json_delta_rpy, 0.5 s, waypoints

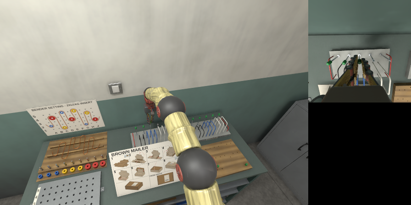R 807 2 1013, 0 0 -100, 0 -100 0, 12. Base. Camera 64 170 1897, 72 -19 -67, -25 -97 0

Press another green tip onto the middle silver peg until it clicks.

{"arm": {"position": {"x": -13.5, "y": 3.6, "z": -10.0}, "rotation": {"roll": 0.0, "pitch": -0.2, "yaw": 0.3}, "grip": 0.00}, "base": {"forward": 0.0, "left": -0.4, "turn_left": 0.0}}
